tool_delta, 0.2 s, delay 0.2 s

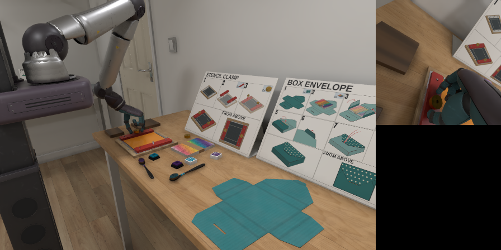R -268 381 1113, 0 100 0, 93 0 36, 21, tips 15 22 125, 15 72 125, 6 43 74, -10 40 66, -21 39 59. Base. Camera 419, -2 32 95, 100 8 0

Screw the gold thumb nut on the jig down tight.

R501499500500501385499t500500500i500500500m500500500r500500500l500499500 B500500500
